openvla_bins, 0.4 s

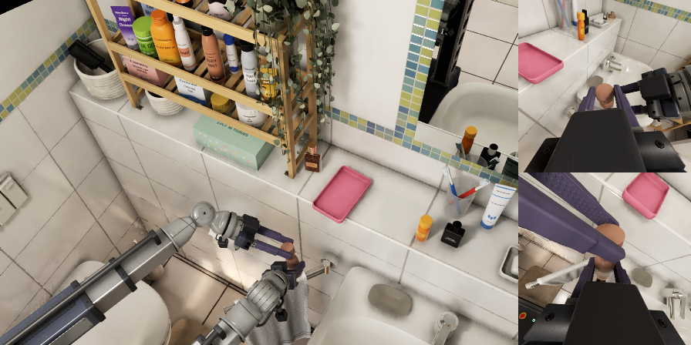R 93 247 1506, 35 -15 93, 93 -5 -36, 33. L 73 196 1462, 91 38 18, -14 67 -73, 34. Camera 1393, -9 -55 -83

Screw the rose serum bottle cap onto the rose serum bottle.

128 127 125 133 124 130 56 131 133 130 134 124 130 57
